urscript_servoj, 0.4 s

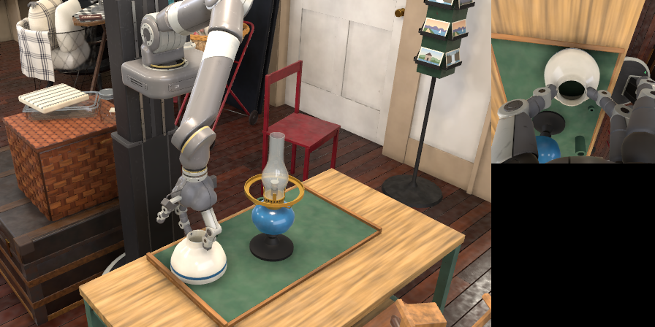R joints 0 60 -39 94 36 52 102, 577 -270 114, 0 0 -100, -100 -5 0, 51, tips 0 -41 176, 30 115 165, 0 33 178, -30 114 165. Torso joints 941. Camera 1496 -932 950, -65 59 -48, 66 75 2
servoj([-0.0031, 1.0528, -0.6753, 1.6346, 0.6363, 0.9127, 1.7735])
rq_move(170)
set_thumb([0.000, -0.041, 0.176])
set_index([0.030, 0.115, 0.165])
set_middle([0.000, 0.033, 0.178])
set_ring([-0.030, 0.114, 0.165])
set_torso([0.941])

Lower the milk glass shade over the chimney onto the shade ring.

servoj([-0.0436, 0.9559, -0.7372, 1.6606, 0.5440, 1.0011, 1.7852])
rq_move(194)
set_thumb([0.000, -0.023, 0.172])
set_index([0.030, 0.104, 0.173])
set_middle([0.000, 0.006, 0.169])
set_ring([-0.030, 0.101, 0.174])
